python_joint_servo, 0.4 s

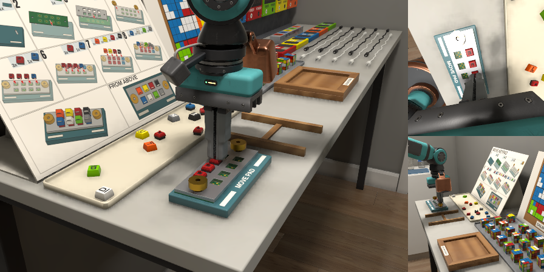R joints -52 5 108 0 67 116, 440 492 39, 0 1 -100, 89 45 1, 3. Camera 20 819 293, 74 -54 -40, -59 -81 -1
arm.servo_j([-0.914, 0.080, 1.877, 0.001, 1.175, 2.022])
arm.gripper.move(0.003)

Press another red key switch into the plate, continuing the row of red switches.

arm.servo_j([-0.915, 0.077, 1.876, -0.002, 1.182, 2.024])
arm.gripper.move(0.013)
